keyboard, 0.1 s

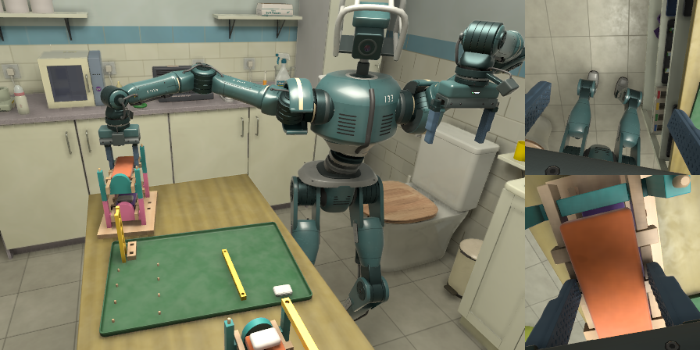R -414 510 1055, 0 100 0, 98 0 20, 63. L 438 285 778, 0 100 0, -99 0 -11, 110. Base. Camera 691, 2 45 89, 100 -4 0

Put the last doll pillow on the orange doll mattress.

R> r3 z7
